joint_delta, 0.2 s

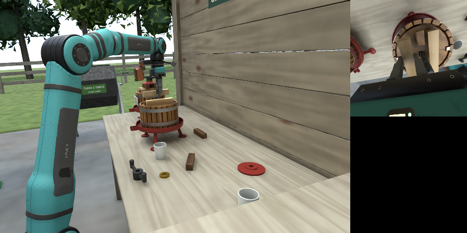R joints -24 13 79 0 88 -136, 728 302 270, 0 0 -100, -34 -94 0, 27. Camera 2 -716 457, 61 75 -26, 77 -64 -5

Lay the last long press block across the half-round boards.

R501499500500501500473
